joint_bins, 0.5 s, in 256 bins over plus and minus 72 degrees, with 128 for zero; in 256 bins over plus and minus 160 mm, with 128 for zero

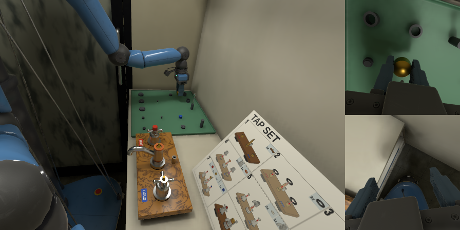R joints 43 -5 121 0 -102 0, 344 -462 133, 18 -17 -97, -68 -73 0, 94. L joints 23 22 76 1 -93 -9, 550 408 64, 8 2 -100, 23 -97 0, 31. Torso joints 792. Base. Camera 433 -507 511, 8 83 -56, 99 -2 11

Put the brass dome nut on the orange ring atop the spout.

128 128 128 128 128 128 255 106 113 157 128 114 132 62 128 128 128 128
